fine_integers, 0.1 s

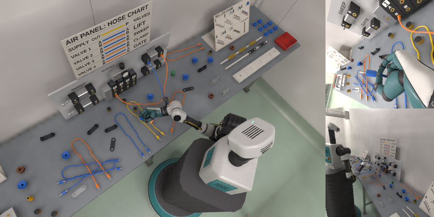R 463 -137 1046, 36 93 -12, 81 -37 -46, 0, tips 18 37 106, 20 54 108, 7 45 63, -10 43 56, -22 42 51. Base. Camera 284 337 2301, 7 -43 -90, -92 -37 11
46251,-13708,104575,-16986,-6455,-10696,0,1817,3682,10587,2015,5388,10775,654,4481,6289,-989,4291,5588,-2181,4193,5105,0,0,0

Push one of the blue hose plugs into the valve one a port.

50315,-14789,105730,-16667,-3353,-10575,45,1817,4282,10287,2015,4788,10475,654,4481,6189,-999,4315,5563,-2103,4106,5104,8,8,4
